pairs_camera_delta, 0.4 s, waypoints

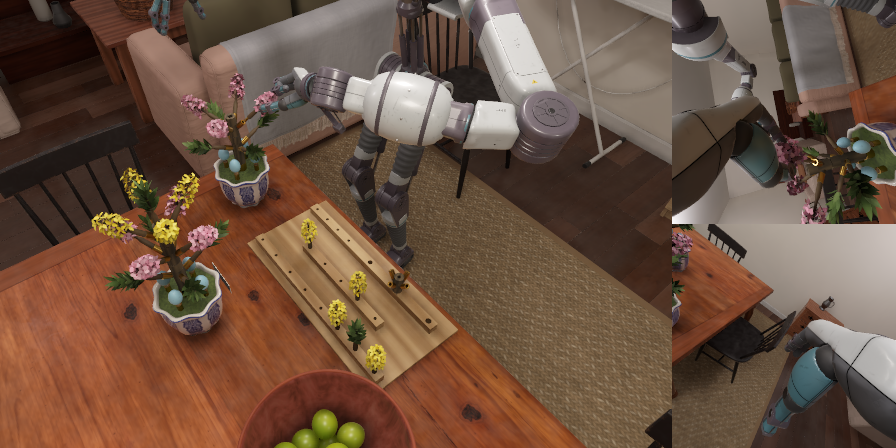R -487 -641 1550, 1 65 76, -75 51 -42, 119, tips 21 -14 152, 30 130 154, 6 130 155. L -171 -317 1249, -86 22 46, -15 76 -63, 20, tips 22 -29 153, 23 -84 155, 9 -54 84. Base. Camera 1866, -1 -65 -76

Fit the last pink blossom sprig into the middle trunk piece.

R: position x=+0 y=+0 z=+0 | L: position x=-8 y=+4 z=+6 rotation rx=+0.0 ry=-0.1 rz=+0.0 grip=-15 thumb thumb_x=+0 thumb_y=-4 thumb_z=-1 index index_x=+1 index_y=+4 index_z=-1 middle middle_x=+0 middle_y=+0 middle_z=+0 | base forward=+0 left=+0 turn_left=+0.0
